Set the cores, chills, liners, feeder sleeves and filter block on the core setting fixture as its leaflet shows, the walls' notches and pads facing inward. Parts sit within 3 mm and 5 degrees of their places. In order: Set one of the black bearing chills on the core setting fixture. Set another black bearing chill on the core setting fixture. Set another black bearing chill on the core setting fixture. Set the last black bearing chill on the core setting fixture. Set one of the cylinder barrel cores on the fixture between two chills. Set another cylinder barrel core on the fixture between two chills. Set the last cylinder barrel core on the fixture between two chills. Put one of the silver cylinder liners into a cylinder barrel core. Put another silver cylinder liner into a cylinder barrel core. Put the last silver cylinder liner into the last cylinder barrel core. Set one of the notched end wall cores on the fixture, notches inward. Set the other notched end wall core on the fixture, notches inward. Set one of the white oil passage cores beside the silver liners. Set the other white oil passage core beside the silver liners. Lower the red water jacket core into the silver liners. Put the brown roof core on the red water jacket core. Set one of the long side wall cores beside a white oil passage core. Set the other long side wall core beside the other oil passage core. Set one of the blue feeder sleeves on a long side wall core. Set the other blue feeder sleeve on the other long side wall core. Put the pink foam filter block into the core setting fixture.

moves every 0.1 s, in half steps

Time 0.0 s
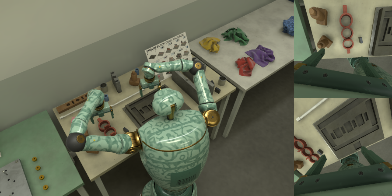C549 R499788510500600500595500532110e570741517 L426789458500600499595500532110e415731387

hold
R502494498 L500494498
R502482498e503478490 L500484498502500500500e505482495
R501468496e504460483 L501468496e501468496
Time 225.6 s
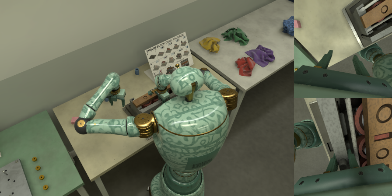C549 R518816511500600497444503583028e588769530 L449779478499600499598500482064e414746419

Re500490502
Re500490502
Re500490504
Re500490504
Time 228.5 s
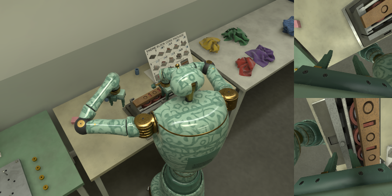C549 R525800514498600500448498586036e593756534 L449779478500600499598500482064e414746419

R582440530500520498500e580450512
R591450533500522498500
R595458535500522498500
R599464532500522498500
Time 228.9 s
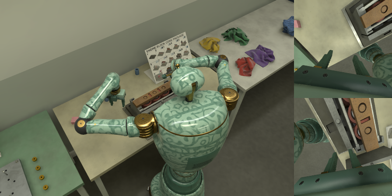C549 R544790521498600501463498593036e613747536 L449779478500600499598500482064e414746419

R600468530500522498500
R600472528500522498500e599482474
R602472528500522498500e600486465
R604476525500522498500e601490457
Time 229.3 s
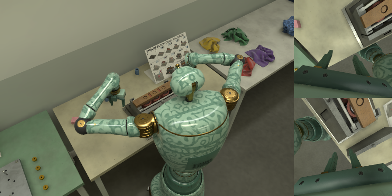C549 R566783527498600502478498598036e635742530 L449779478500600499598500482064e414746419

R605478521500520498500
R605480517498520498500
R605482515500522498500
R598486514500522498500
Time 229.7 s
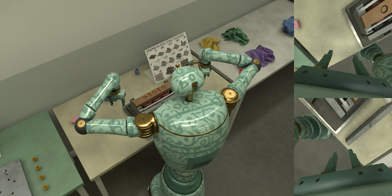C549 R588779531498600502494498600036e656741518 L449779478500600499598500482064e414746419

R588490509500518498500
R569494506500514498500
R553498504500510498500
R531500502500506498500
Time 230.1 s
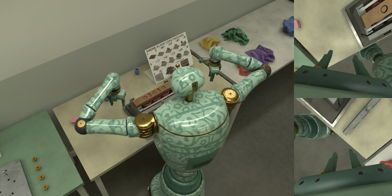C549 R601778532499600502503498600036e667741506 L449779478499600499598500482064e414746419

hold
hold
hold
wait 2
R500500502
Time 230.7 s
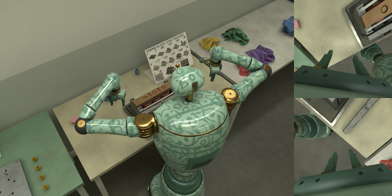C549 R602778532499600502503498600036e667741506 L449779478499600499598500482064e414746419

hold
hold
hold
B501499497
B504497487
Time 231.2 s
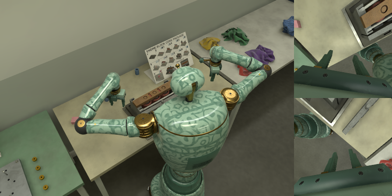C549 R602778533499600502503498600036e668741506 L449779478499600499598500482064e414746420

B507495473
B510492458
B514489446
R502500500 B516488437
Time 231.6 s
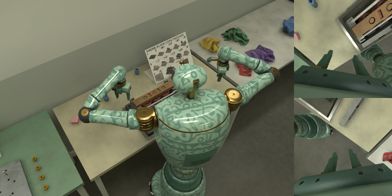C549 R616778531500600502515498599036e678741497 L458779495499600500595500470064e416746442

B517487431
B518485427
B518485427
B517486431
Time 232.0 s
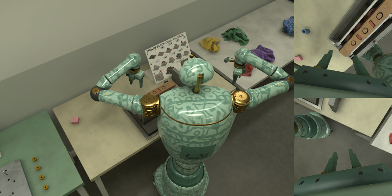C549 R641779525500600502536498593036e695741478 L479779523499600499587500451064e426746479

B516488437
B514490446
B511492458
B507495473
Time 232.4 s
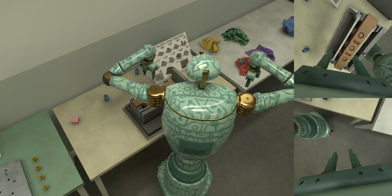C549 R659779517500600502551498586036e704741461 L499779541499600500578500437064e440746506

B503498488
hold
hold
hold
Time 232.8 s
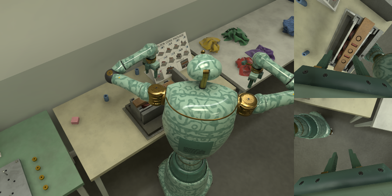C549 R661778515500600502552498585036e705741459 L501779543499600500576500435064e442746510

hold
hold
hold
L517500506500514500500
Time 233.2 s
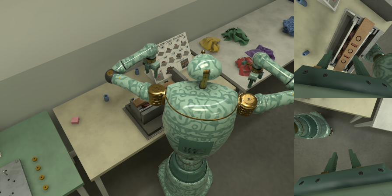C549 R661778515500600502552498585036e705741459 L501779543499600500576500435064e442746510

L540502515500532500504
L562508525500546500500e541506557
L574514531500556500500e553510566
L583518534502564500500e563510569
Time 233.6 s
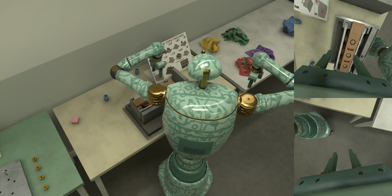C549 R661778515500600502552498585036e705741459 L513780548499600500552500415068e450747521

L587524536502570500500e569520566
L589528537502570500500
L592532539502570500500e582532556
L592534539502570500500
